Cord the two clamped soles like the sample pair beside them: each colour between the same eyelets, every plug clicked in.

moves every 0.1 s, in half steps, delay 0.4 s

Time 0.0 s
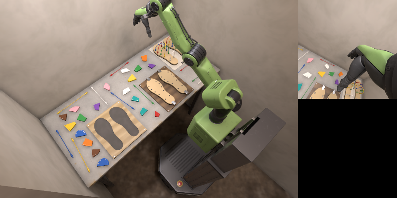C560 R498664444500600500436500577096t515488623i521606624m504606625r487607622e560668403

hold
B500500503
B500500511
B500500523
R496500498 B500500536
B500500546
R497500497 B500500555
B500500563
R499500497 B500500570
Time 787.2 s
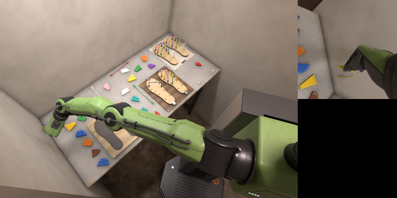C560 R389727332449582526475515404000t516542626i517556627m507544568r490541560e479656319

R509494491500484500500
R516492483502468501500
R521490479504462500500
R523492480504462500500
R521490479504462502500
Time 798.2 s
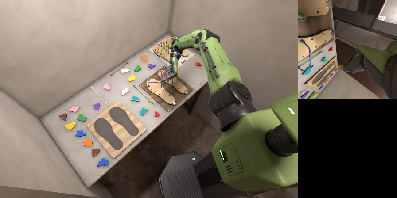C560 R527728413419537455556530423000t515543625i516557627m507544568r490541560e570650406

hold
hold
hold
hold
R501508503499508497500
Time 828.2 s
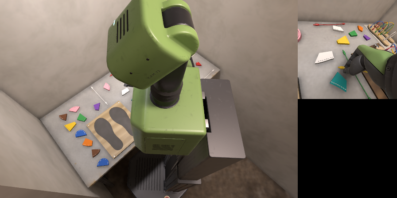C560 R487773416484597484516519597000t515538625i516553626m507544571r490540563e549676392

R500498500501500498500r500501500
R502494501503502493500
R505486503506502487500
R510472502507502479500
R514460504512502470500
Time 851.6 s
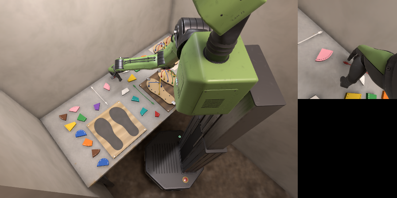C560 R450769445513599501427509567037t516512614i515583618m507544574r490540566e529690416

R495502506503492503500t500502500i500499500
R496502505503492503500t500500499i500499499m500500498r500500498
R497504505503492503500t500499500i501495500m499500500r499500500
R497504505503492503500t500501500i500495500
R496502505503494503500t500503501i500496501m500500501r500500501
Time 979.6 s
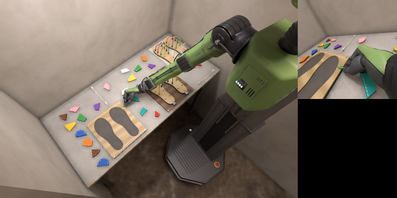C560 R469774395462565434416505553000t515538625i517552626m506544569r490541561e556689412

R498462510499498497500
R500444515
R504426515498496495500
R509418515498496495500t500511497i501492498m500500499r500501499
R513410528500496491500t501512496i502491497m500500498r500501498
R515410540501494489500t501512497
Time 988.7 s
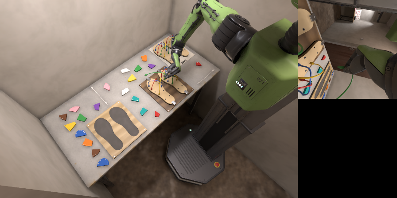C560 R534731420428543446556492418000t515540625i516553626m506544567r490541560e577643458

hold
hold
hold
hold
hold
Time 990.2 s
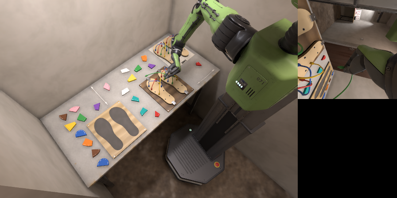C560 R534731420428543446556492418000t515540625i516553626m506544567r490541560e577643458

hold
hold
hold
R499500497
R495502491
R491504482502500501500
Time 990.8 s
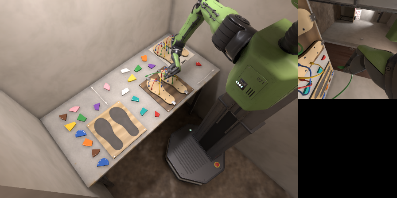C560 R534731420428543446556492418000t515540625i516553626m506544567r490541560e577643458

R485506475504500502500
R481508469506500501500
R479508464508500502500
R481508465508500502500
R483506470508498502500
R490502480506498501500
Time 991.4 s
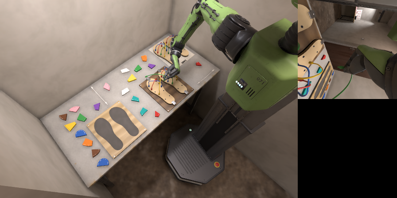C560 R532732416427544447556494418000t515540625i516553626m506544567r490541560e576643458

R494502489
R497500492504500502500
hold
hold
hold
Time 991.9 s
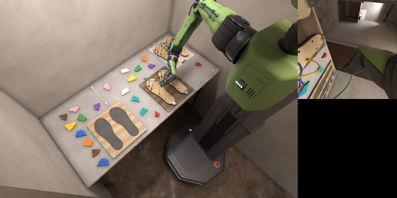C560 R527734409427546449557500418000t515540625i516553626m506544567r490541560e573643458

hold
hold
hold
hold
hold
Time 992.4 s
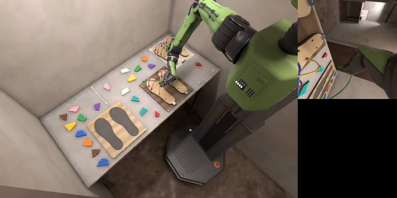C560 R527734408427546450557501418000t515540625i516553626m506544567r490541560e573642459

hold
hold
hold
hold
hold
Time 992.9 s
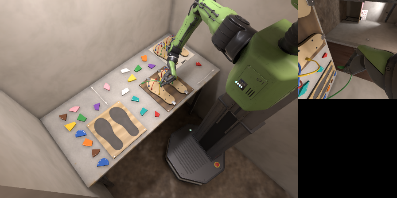C560 R527734408427546450557501418000t515540625i516553626m506544567r490541560e573642459

hold
hold
hold
hold
hold
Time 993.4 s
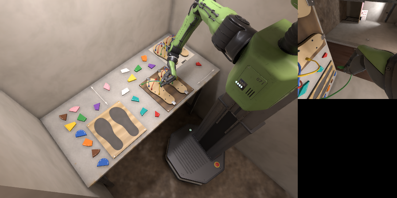C560 R527734408427546450557501418000t515540625i516553626m506544567r490541560e573642459

hold
hold
hold
R491502487506500501500
R482504472514498502500
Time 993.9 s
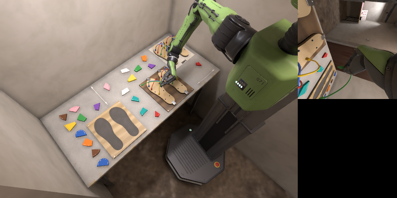C560 R527734408427546450557501418000t515540625i516553626m506544567r490541560e573642459

R475502458522494504500
R472500452528492506500
R471500449530494507500
R475498453527498508500
R480498458525504507500t501509497i501492497
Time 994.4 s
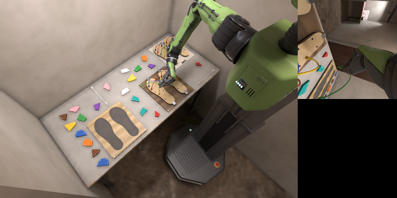C560 R524735405427549452558507419000t515540625i516553626m506544567r490541560e570641459

R484498464523510506500t501508498i501493498
R486498469520520505500
R488498473516528503500
R492498479513528501500
R496496485509522500500
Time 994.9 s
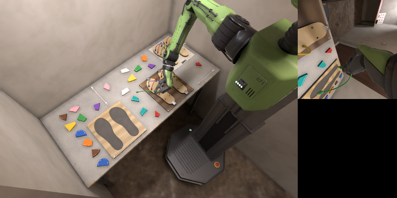C560 R518735393424555464558531425000t515540625i516554626m506544567r490541560e564639459

R497496492504514500500
R498498495503508499500
hold
hold
hold
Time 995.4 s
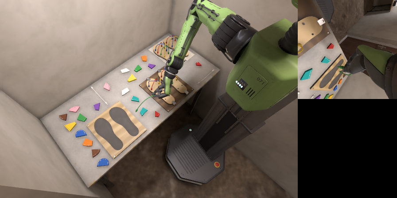C560 R515734388418556488540541419000t514540625i516554626m506544567r490541560e572646457

hold
hold
hold
hold
hold
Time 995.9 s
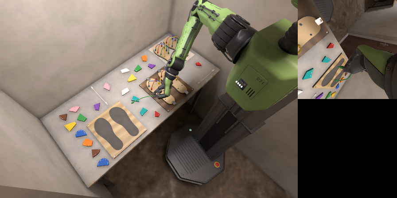C560 R515734388418556490539542418000t514540625i516554626m506544567r490541560e572646457

hold
hold
hold
hold
hold
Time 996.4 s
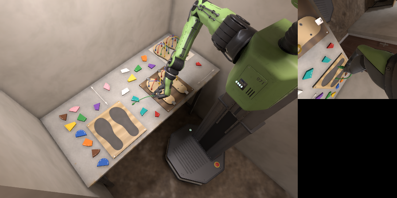C560 R515734388418556490539542418000t514540625i516554626m506544567r490541560e572646457

hold
hold
hold
hold
hold
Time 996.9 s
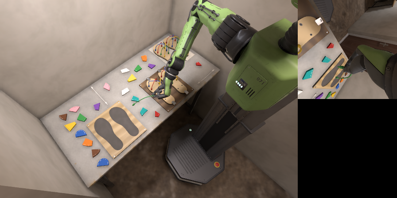C560 R515734388418556490539542418000t514540625i516554626m506544567r490541560e572646457

hold
R496500500504502502500
R488502501508504506500
R479504503515510509500
R471504506523514513500
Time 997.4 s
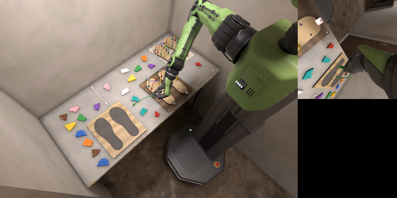C560 R515734388418556490539542418000t514540625i516554626m506544567r490541560e572646457

R468504507529514513500
R471504506531516510500
R476502504532516506500
R482502501533516500500
R490502493531514495500
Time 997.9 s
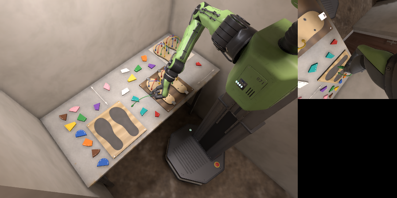C560 R509735390414550504529555422000t514540625i516554626m506544567r490541560e578655453

R497500488529512489500
R505496480526510486500
R512494475524508480500
R516494470521504479500
R517494468515502478500
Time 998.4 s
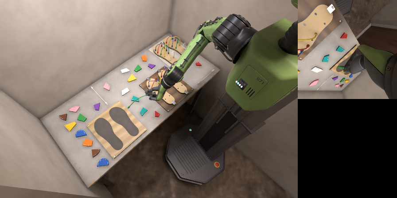C560 R505735391415544529519576438000t515540625i516554626m506544567r490541560e586673439

R515494476510500483500
R512496484506500487500
R506498492
R502498496501500498500
hold
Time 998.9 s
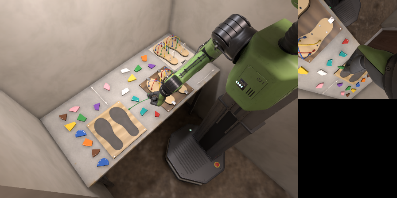C560 R509734384425552541530582452000t515540625i516554626m506544567r490541560e587687421

hold
hold
hold
hold
R500502500
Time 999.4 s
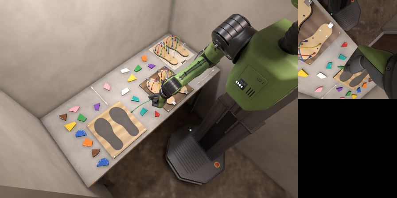C560 R510733382427554542534582454000t515540625i516554626m506544567r490541560e587688418

hold
hold
hold
hold
hold
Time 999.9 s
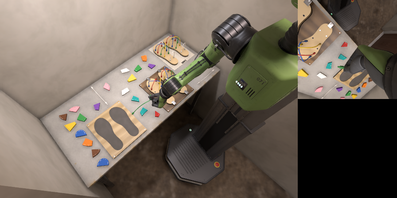C560 R510734382427554542534582454000t515540625i516554626m506544567r490541560e587688418

hold
hold
hold
hold
B500500505
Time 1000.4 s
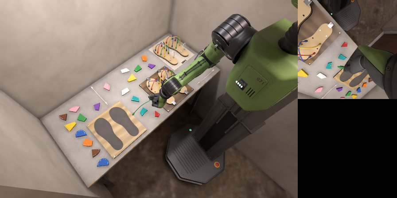C560 R510734382427554542534582454000t515540625i516554626m506544567r490541560e587688418

B500500516
B500500531
R501500498 B500500544
R500500496 B500500556
B500500565
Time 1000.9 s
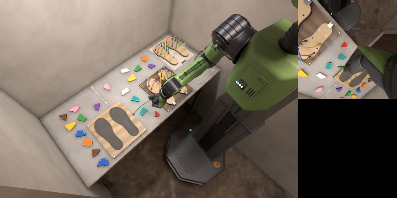C560 R509734381426554541535582454000t515540625i516554626m506544567r490541560e586688418

B500500571
B500500574
B500500576
B500500573
B500500568
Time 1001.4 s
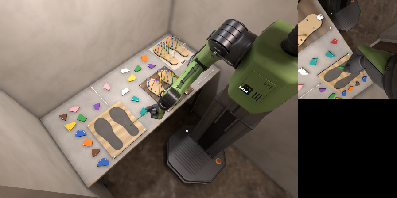C560 R506734358420554524544582463000t514540625i516554626m506544567r490541560e573689410

B500500560
R500500500500500500500 B500500549
B500500536
R501500503 B500500522
B500500509
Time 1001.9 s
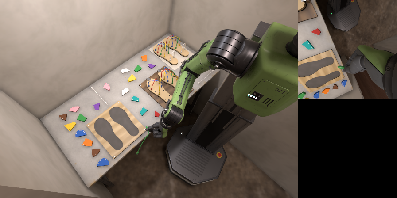C560 R508734329416554503552582475000t514540625i516554626m506544567r490541560e559689398

hold
hold
B500500500
hold
R499500502500502500500
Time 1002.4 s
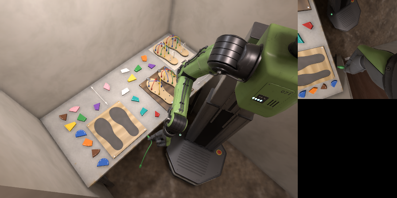C560 R510734322416554497554582479000t514540625i516554626m506544567r490541560e556689394

R498500508500504500500
R494502517499510502500
R489502533497520503500
R483504545495528502500
R482504553494534504500
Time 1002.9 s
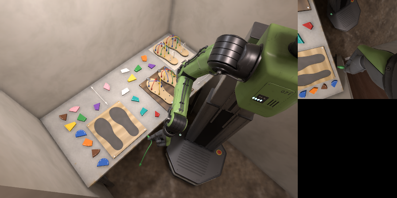C560 R509734322416554498553582478000t514540625i516554626m506544567r490541560e555688394

R481502555492536503500
R483500556491536505500
R484500554489536504500
R485498552489536504500
R484498550489536504500
